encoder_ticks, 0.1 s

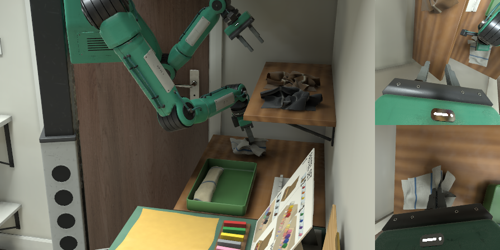R joints 29 1 -53 71 10 -72 56, 602 49 877, 36 8 -93, -7 -99 -11, 3. L joints 31 9 -20 118 19 -100 -78, 626 121 1234, 63 -24 -74, -70 23 -68, 40. Torso joints 882. Base. Camera 113 -1744 1629, 12 93 -35, 99 -13 -1
2375,2058,1447,2859,2159,1234,2688,3,2395,2153,1825,3394,2259,914,1155,40,882,0,0,2048

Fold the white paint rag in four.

2379,2040,1448,2843,2162,1241,2687,3,2395,2153,1825,3394,2259,914,1155,40,882,0,0,2048
